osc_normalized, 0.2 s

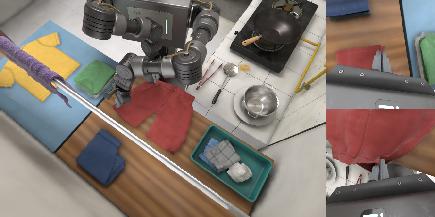R 331 68 841, 33 16 -93, 12 -98 -13, 2. L 508 -94 844, 26 -31 -91, -73 -68 2, 3. Base. Camera 841 224 1751, -37 -9 -93, -22 98 -1

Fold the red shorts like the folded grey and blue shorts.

[0.008, 0.037, 0.070, -0.024, -0.049, 0.196, 1.00, 0.025, 0.054, 0.117, -0.009, 0.010, 0.037, 0.91, 0.000, 0.000, 0.000]
